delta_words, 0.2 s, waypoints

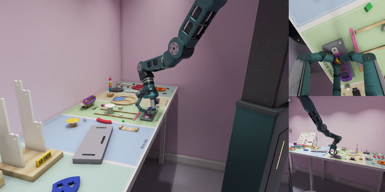R 30 398 973, -1 100 0, -39 -1 92, 19, tips 0 -18 136, 15 9 136, -15 9 136. Base. Camera 428, 1 30 95, 100 -3 0

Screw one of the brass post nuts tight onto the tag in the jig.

R near 1 ccw 28 open 1t500500500i500500501m500500500 B500500500
